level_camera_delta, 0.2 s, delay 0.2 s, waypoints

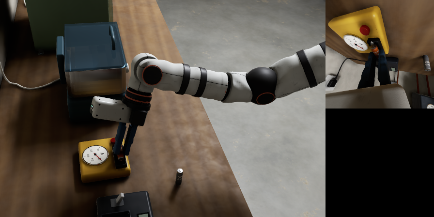R -61 661 600, -23 86 -45, 91 35 21, 12. Camera 718, 3 66 75, 100 -5 0

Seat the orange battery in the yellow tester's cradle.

R500501500500500500507
